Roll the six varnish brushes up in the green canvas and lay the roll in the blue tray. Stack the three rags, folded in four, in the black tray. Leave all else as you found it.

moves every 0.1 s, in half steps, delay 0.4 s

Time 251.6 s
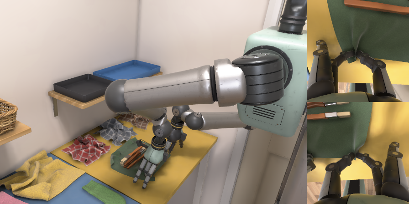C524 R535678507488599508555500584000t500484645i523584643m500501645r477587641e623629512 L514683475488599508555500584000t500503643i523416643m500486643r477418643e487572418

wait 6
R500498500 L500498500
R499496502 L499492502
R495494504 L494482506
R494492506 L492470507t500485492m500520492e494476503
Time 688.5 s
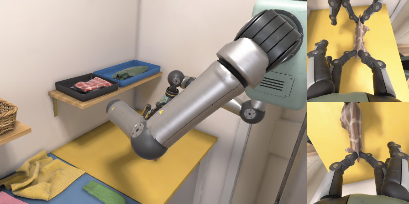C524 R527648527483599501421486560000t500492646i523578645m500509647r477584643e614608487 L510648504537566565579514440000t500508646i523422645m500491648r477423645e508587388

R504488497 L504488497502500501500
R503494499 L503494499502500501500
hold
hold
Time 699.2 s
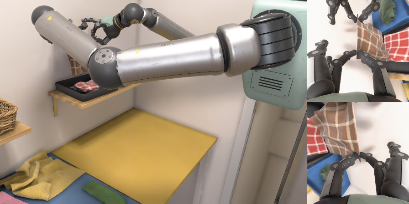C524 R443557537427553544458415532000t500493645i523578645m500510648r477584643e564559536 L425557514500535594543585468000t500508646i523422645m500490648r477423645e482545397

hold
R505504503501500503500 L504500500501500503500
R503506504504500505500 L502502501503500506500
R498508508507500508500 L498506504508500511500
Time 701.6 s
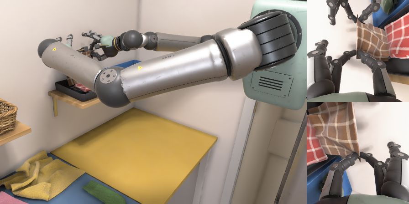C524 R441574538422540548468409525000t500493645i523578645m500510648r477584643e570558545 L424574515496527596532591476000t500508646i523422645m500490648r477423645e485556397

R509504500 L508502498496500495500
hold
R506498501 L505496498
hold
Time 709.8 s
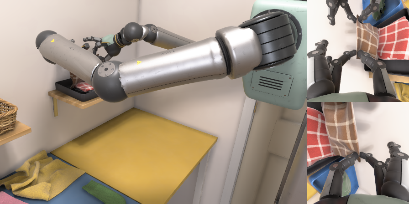C524 R444577535429556543455417534000t500493645i523578645m500510648r477584643e569564538 L427578512501538593545583466000t500508646i523422645m500490648r477423645e484553396

R518516491490500488500 L517512489490500488500
R520514488490500488500 L519512485489500487500
R520512488490500488500 L521512486490500488500
R520514488490500485500 L523512487490500488500
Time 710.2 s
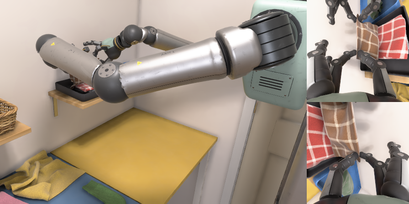C524 R445581534432560541452420536000t500493645i523578645m500510648r477584643e569566537 L428581511503540591548580464000t500508646i523422645m500490648r477423645e484553397

R522514489490500485500 L521512486490500485500
R519514490490500488500 L520512488490500485500
R519512490490502488500 L520512488490500488500
R519512490490502485500 L520510488490500488500
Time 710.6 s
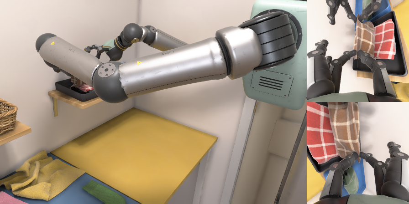C524 R449585531439571535444429543000t500493645i523578645m500510648r477584643e567571528 L432585508507547588556571457000t500508646i523422645m500490648r477423645e484553396

R519510490490500485500 L518510487489500487500
R516510491490500488500 L517508489490500488500
R518512491490500488500 L519510490490500488500
R518510491490500488500 L519510490490502488500
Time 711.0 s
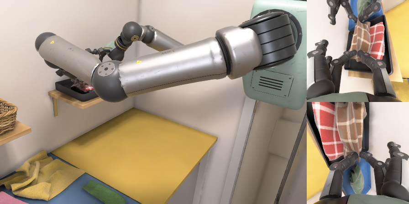C524 R453588529446579530437439548000t500493645i523578645m500510648r477584643e566574521 L436589506512552584563561453000t500508646i523422645m500490648r477423645e484552396

R515508492492500489500 L516508491490500488500
R513506493495500493500 L513506493493500492500
R509502496496500495500 L509502496
L508500498498500499500
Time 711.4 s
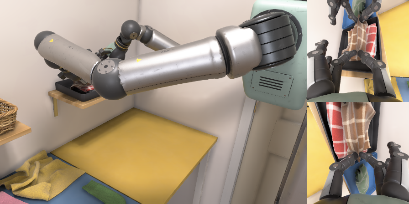C524 R456591527454585524432449552000t500493645i523578645m500510648r477584643e564574515 L439591503517557580568552449000t500508646i523422645m500490648r477423645e484551398

R506498501 L505498498498500499500
R506498501
hold
hold
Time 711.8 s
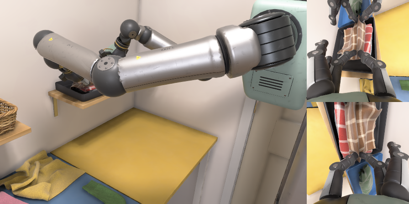C524 R457592525457588521430453554000t500493645i523578645m500510647r477584643e563574512 L440593502520559579570547447000t500508646i523422645m500490648r477423645e483550398

L505498498
hold
hold
hold
hold
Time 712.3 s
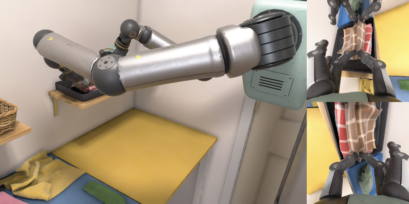C524 R457592526457588521430453554000t500493645i523578645m500510647r477584643e563574512 L440592502520559578570547447000t500508646i523422645m500490648r477423645e483550399

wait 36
R504498500
R505500498499500497500 L507500499498500499500
R508502498496500495500 L508500498496500495500
R508502498494500494500 L509500496495500493500
R509502496495500493500 L512502495495500493500
R512502495495500493500 L513502493495500493500
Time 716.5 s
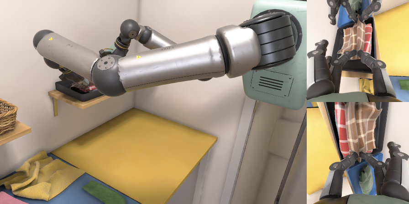C524 R458592525458588521429454554000t500493645i523578645m500510647r477584643e563574512 L440593502520559578571546447000t500508646i523422645m500490648r477423645e483550399

R512502495495500493500 L512502495495500493500e494480511
R511502497495500493500 L512502495494500494500e494478511
R508500498 L509500496e494486511
R507500499499500497500 L508498498499500497500e496488512
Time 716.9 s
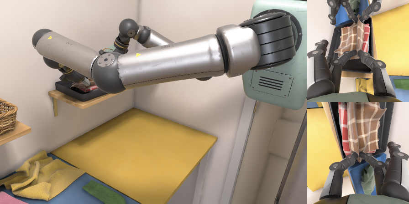C524 R459593524462591517427460556000t500493645i523578645m500510647r477584643e561573509 L441594501523561576573540445000t500508646i523422645m500490648r477423645e483548401

L507498499499500497500e498488512
hold
hold
hold
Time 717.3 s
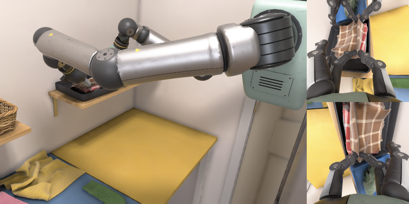C524 R460594524466593515426464556000t500493645i523578645m500510647r477584643e560573508 L443594500526562574574536444000t500508646i523422645m500490648r477423645e482546400

hold
hold
R506496501 L507496499
hold
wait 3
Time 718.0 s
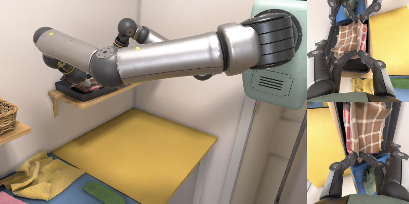C524 R460594524466593515426464556000t500493645i523578645m500510647r477584643e560572508 L443594500526562574575536444000t500508646i523422645m500490648r477423645e482545400

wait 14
Rr500505497
Rt500516491i500504498m500474485 Lt500483490i500496498m500528484r500495498
Rt500499497i500514492m500493494r500510494 Lt500500496i500486492m500508494r500488494
Rt500485500i500520488m500511499r500514490 Lt500515498i500483490m500489498r500483490
Rt500482500i500517489m500515500r500511492 Lt500518499i500480486m500484499r500481488
Rt500480501i500513491m500518501 Lt500519500i500487491m500482500r500484489
R504498500t500490500i500507494m500510501r500506495 Lt500510501i500491493m500490501
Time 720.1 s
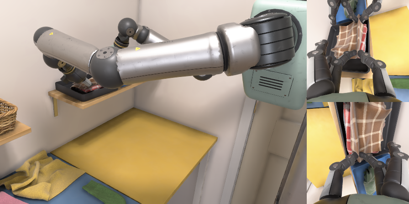C524 R460594524466593515426464556000t500492645i523580644m500509647r477587642e560572508 L443594500526562574575536444000t500508646i523420644m500491648r477421644e482546400

Ri500505496m500503500 Lt500504500m500497500
hold
Rt500501500r500502498 Lt500499500m500501500
hold
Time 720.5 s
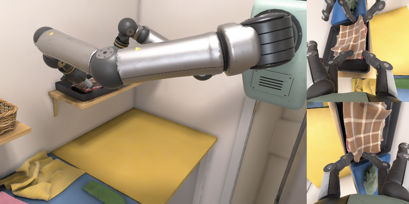C524 R460594524466593515426464556030t500476645i523599632m500523647r477598633e560572508 L443594500526562574575536444030t500524645i523400631m500477646r477399631e482545400

hold
Rr500502498e501502503
R504498500
Re505508503
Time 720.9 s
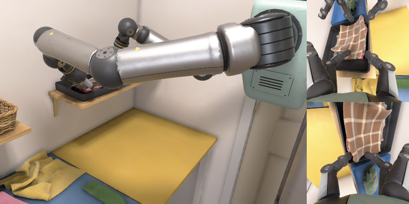C524 R460594524466593515426464556033t500474645i523603629m500525647r477602630e560572508 L443594500526562574575536444033t500526645i523397629m500475646r477397629e482545400

hold
Re505506503
hold
hold
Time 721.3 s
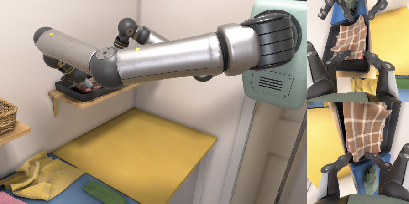C524 R460594524466593515426464556032t500475645i523603629m500525647r477600631e561574507 L443594500526562574575536444032t500525645i523397629m500476646r477397629e482546400

R503498499499500502500
hold
R505494498 L507494499
R507490499 L506492497
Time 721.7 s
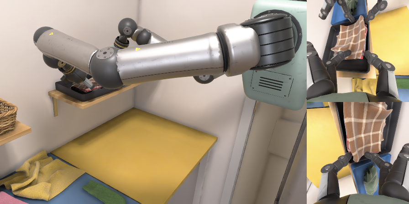C524 R460594524466593515426464556032t500475645i523603629m500525647r477600631e562576508 L443594500526562574575536444032t500525645i523397629m500476646r477397629e482546400

R507486499 L506488494e496486500
R508484498 L504484493e496480495
R510478498e497494505 L505478491
R512476499e500496509 L504478488501500503500
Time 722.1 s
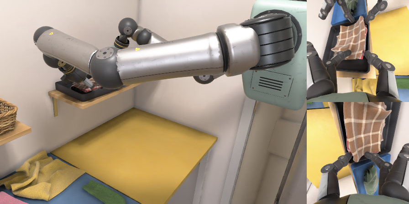C524 R460593524466593515426464557032t500475645i523603629m500525647r477600631e563576507 L443594500526562574575536444032t500525645i523397629m500476646r477397629e482546400

R514474499503500504500 L505474487503500504500
R516468499506500506500 L504472484504500505500
R520464501509500509500 L503468481507500508500
R522462501510500512500 L506466480508500511500
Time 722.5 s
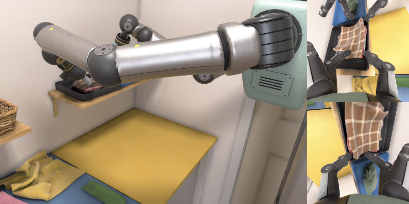C524 R462589523466593515426464557032t500475645i523603629m500525647r477600631e563576508 L443590498525562574574537444032t500525645i523397629m500476646r477397629e481543396

R524464501510500512500 L506466480508500511500
R521466502508500511500 L505470482508500511500
R515476501505500507500 L502478488507500508500
R511486501504500505500 L503486495
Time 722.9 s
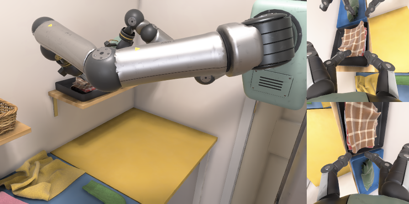C524 R465582523460589520428456554032t500475645i523603629m500525647r477600631e565578510 L442583494521560577572543446032t500525645i523397629m500476646r477397629e482544388

hold
R504496502 L504496500
hold
hold
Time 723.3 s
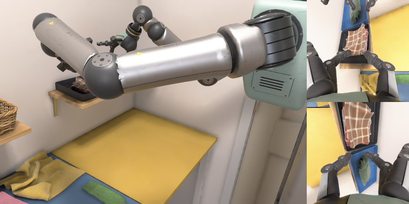C524 R468577523454586524431449552032t500475645i523603629m500525647r477600631e568580513 L442579491518558579570550448032t500525645i523397629m500476646r477397629e482545382

R500500500t500502500m500498500r500502498
R494504503498500499500t500505500m500495500 L504498500501500503500
R486510509m500495500 L504498497
R480514512499502497500t500505500m500495500 L502496496
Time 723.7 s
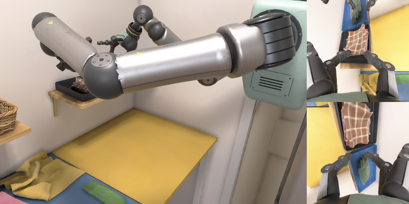C524 R468576523454585524432449552032t500475645i523603629m500525647r477600631e568580513 L442579491518558579570549448032t500525645i523397629m500476646r477397629e482545382

R476516512497502496500t500505500m500495500 L502494496
R473518513497500496500t500505500m500495500 L503494495
R473520513497500496500t500505500m500495500 L506496492501500503500
R473516513497500496500t500505500m500495500 L505496491
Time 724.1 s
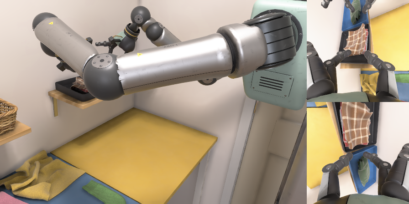C524 R464579525456586524431450552023t500479645i523603629m500520647r477600632e566578513 L442578491518558580569550448032t500525645i523397629m500476646r477397629e483545381

R476518510t500505500m500495500 L505494491
R481518510500500500500t500505500m500495500 L505492491501498503500
R484520509500500500500t500505500m500495500 L506492489500498504500
R487520507500500500500t500505500m500495500 L505492487
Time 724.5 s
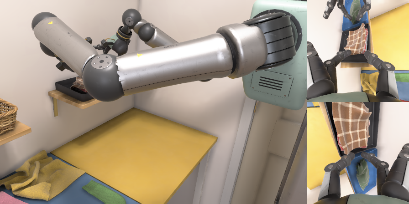C524 R457583528459588522429454554012t500484645i523603629m500514647r477600632e562574512 L442578489517558580568551448032t500525645i523397629m500476646r477397629e483545379

R491520504t500505500m500495500 L503494486501500503500
R491518504t500505500m500495500 L504494488501500503500
R493520505t500505498i500499501m500492496r500502498 L504492488
R493520505t500512494i500496503m500481490r500499500 L504492488501498503500
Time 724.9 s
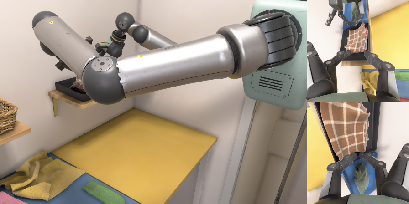C524 R453588529460589522429455554003t500489645i523603629m500510647r477600632e560571511 L442577487515558580568553449032t500525645i523397629m500476646r477397629e483545377

R494520506t500507497i500492507m500488495r500492506 L505494487500498504500
R495518504t500503499m500494498r500494505 L505494487
R499514502t500502499i500494505m500495498r500498501 L505492487501500503500
R502514501i500498502r500503497 L504492488501500503500
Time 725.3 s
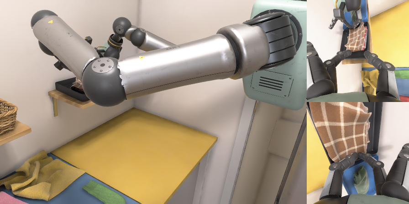C524 R450593530460589522429454554000t500493645i523602630m500506646r477599633e560570511 L442576484513558580567554450032t500525645i523397629m500476646r477397629e484545373

R504514502r500504497 L504494488501500503500
R504512502i500501499 L504492488500498504500
R501508503t500510495m500484492r500506496 L504492488
R498504504t500517491i500501499m500474484r500503498 L504494488501500503500
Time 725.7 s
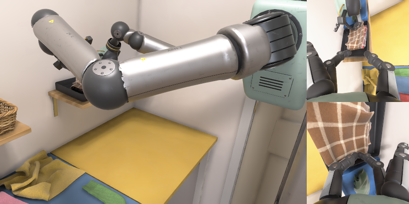C524 R449597531460589522429454554000t500492645i523595636m500506647r477590639e560570511 L442575481512558581566556450032t500525645i523397629m500476646r477397629e485545370

R495502504t500521489i500499500m500469480r500499500 L505496491
R493500505i500498501r500496503 L504496493
R492498507i500499501m500470481r500496503 L504494493499498502500
R494496508i500501500r500494504 L504496493
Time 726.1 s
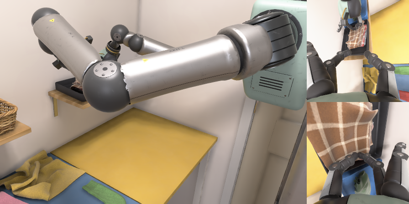C524 R448599531460589522429454554000t500493644i523593638m500505646r477595636e559570511 L442574478510558581565558451032t500525645i523397629m500476646r477397629e486545367

R494496506i500502499r500497502 L505496496501500503500
R495498504 L505496498
R496498503i500499500r500499501 L504496497
R499498502i500499500
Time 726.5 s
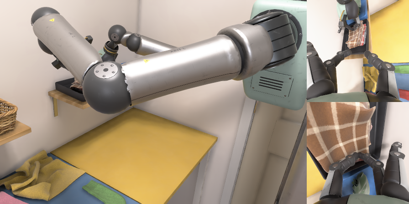C524 R446600533460589522429454554000t500494644i523588641m500505646r477590639e558568511 L442573477509558581565558451032t500525645i523397629m500476646r477397629e486545365

Ri500499501
Ri500496502r500501499
Ri500495503
Ri500497501
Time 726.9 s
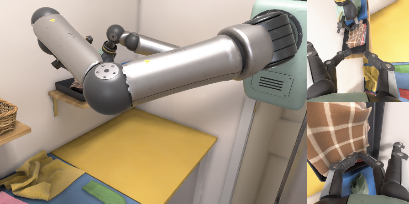C524 R444600533460589522429454554000t500494644i523588641m500505646r477588641e556565511 L442573476508558581564559451032t500525645i523397629m500476646r477397629e487545365

Ri500497501r500498501
Rr500496502
Ri500496502
Ri500495502r500496502 L504498502
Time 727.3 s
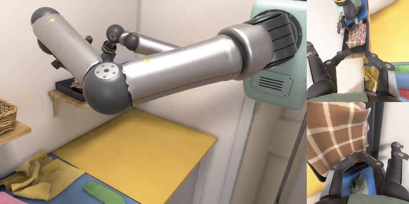C524 R444600533459589522429454554000t500494644i523584643m500505646r477588641e556565511 L442573476508558581564559451032t500525645i523397629m500476646r477397629e487545365

Rr500496502
Rr500496502
Rr500496502
hold
R504496500r500498501
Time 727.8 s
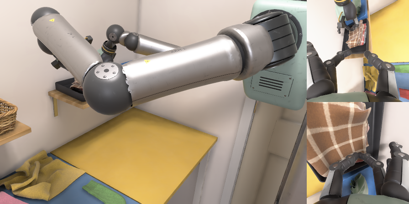C524 R444600533459589522429454554000t500494644i523578645m500505646r477583643e556565511 L442573476508558581564559451032t500525645i523397629m500476646r477397629e487545365

R504492500
R504488500r500499500
R504482500r500499500
R506476501r500499500
R507474499r500499500
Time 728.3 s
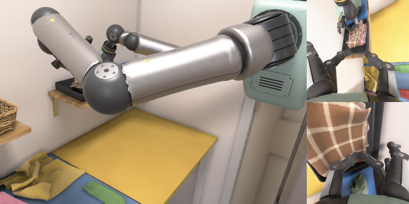C524 R444599533459589522429454554000t500494644i523577645m500505646r477579645e556565511 L442573476508558581564559451032t500525645i523397629m500476646r477397629e487545365

R504476500t500516491i500497501m500473484r500496501
R504476500t500509495i500493503m500483491r500493503
R504478500t500503498i500493503m500492496r500493503
R504486500t500499499i500499500m500497498r500500501
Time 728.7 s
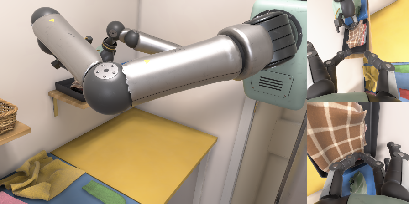C524 R444595533459589522429454554000t500494644i523577645m500505646r477578645e556565511 L442573476508558581564559451032t500525645i523397629m500476646r477397629e487545365

R504492500i500509496r500509496
Ri500514494m500497499r500513494
Ri500514494r500513493
Ri500510495r500510495
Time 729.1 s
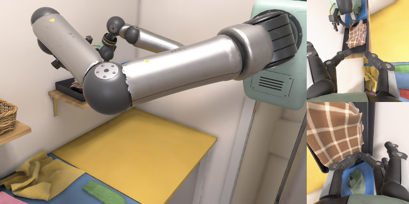C524 R444591533459589522429454554000t500493644i523572647m500505646r477572647e555563511 L442573476508558581564559451032t500525645i523397629m500476646r477397629e487545365

Rr500507496
R509494500t500498500i500504497m500501499r500505497
R513490498t500486501i500508495m500515501r500508495
R520482497503500504500t500472501i500512491m500530501r500511492
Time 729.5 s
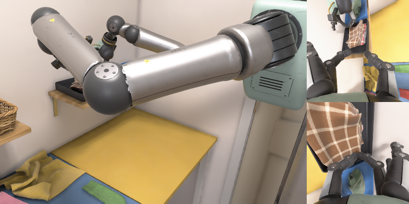C524 R444591533459589522429454554000t500491644i523587641m500506647r477586641e555563511 L442573476508558581564559451032t500525645i523397629m500476646r477397629e487545365

R530472495503500506500t500469501i500512491m500532501r500511491
R538466493505500507500t500477500i500506495r500506495
R540462492506500506500m500511499
R543464491506500506500t500495499i500503498
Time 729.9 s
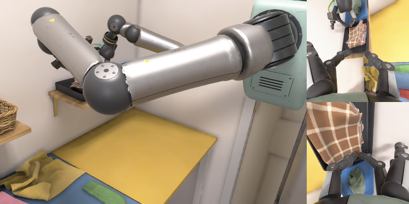C524 R446589533458588523430453553018t500481645i523596635m500517647r477596635e557565511 L442573476508558581564559451032t500525645i523397629m500476646r477397629e487545365

R546468490505502507500r500503497
R547474489503502506500
R551476489504500505500m500499500
R551478489504500505500t500501500r500503497
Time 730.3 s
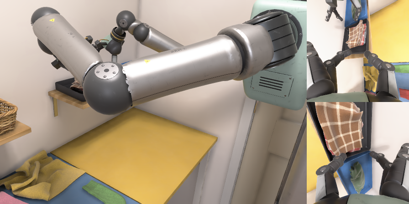C524 R454581531454585526432447551062t500460645i523601630m500539647r477601631e562573514 L442573476508558581564559451032t500525645i523397629m500476646r477397629e487545365

R549482488504500505500
R541486490504500505500
R528488494
R515494497
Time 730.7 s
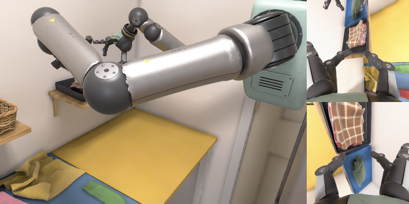C524 R464576528450582529435442550062t500459645i523602630m500539647r477600632e568579517 L442573476508558581564559451032t500525645i523397629m500476646r477397629e487545365

R507496499500500500500
R504498500
hold
hold
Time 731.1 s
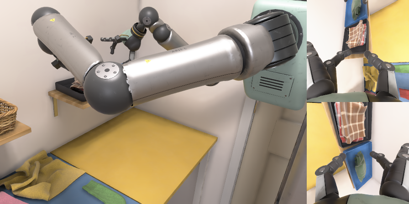C524 R470574526448580531436440548061t500460645i523602630m500539647r477601631e572582519 L442573476508558581564559451032t500525645i523397629m500476646r477397629e487545365

R512498499t500496500m500503499 L508498498t500504500m500496500
R522500496501500503500m500504499 L513498493501498503500t500508500m500493500
R538500493504502505500m500504500 L518498487499496506500t500511500m500490500
R550500490505502503500t500497500 L524500481498496508500t500512500m500488500
R560502489507502504500 L533500477500496509500t500513500m500488500
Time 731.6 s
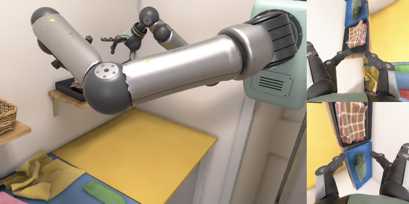C524 R470574526448580531436440548061t500460645i523602630m500539647r477601631e572582519 L442573476508558581564559451032t500525645i523397629m500476646r477397629e487545364

R564504486506502506500 L537502472501494512500t500510500m500490500
R564506486505502503500 L538504470501494512500t500507500
R563510488504502502500 L540506471499494511500
R562516490504502502500 L539510473499494511500
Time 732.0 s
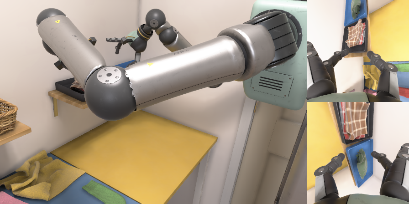C524 R479574524446577534438437547069t500456645i523602630m500543647r477601631e580586524 L445573473504559581563561452053t500536645i523397629m500465646r477397629e490546357

R559522491503502499500 L538512475497492510500
R559524491 L539516478497492510500
R558524492501502498500 L540516480497492510500
R557524492 L536514483495494509500
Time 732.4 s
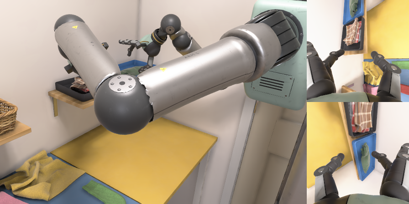C524 R492576522445574538441433545070t500456645i523602630m500543647r477601631e590590530 L453575466495559580560566455068t500544645i523397629m500458646r477397629e497544345

R549522492501502498500 L528510485496494507500
R537516495501502498500 L518508491
R524510497 L512506495499498502500
R512504499 L508502498499498502500
